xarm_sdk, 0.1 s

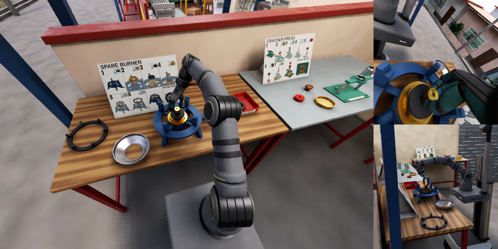R 517 47 964, 0 0 -100, -49 87 0, 24, tips 13 21 104, 18 58 105, 3 57 105. Base. Camera 14 138 1456, 62 -17 -77, -27 -96 0
arm.set_servo_cartesian([517.2, 47.2, 964.2, -179.9, -0.3, -150.5])
arm.set_gripper_position(252)
arm.move_thumb(12.8, 21.2, 104.4)
arm.move_index(17.6, 58.0, 105.3)
arm.move_middle(3.3, 57.4, 105.1)
base.move(0.0, 0.0, 0.0)

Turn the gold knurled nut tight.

arm.set_servo_cartesian([517.1, 46.8, 964.7, -180.3, 0.1, -156.5])
arm.set_gripper_position(86)
arm.move_thumb(13.7, 33.4, 101.5)
arm.move_index(17.6, 49.0, 103.3)
arm.move_middle(3.4, 53.4, 104.3)
base.move(-0.1, 0.1, 0.0)
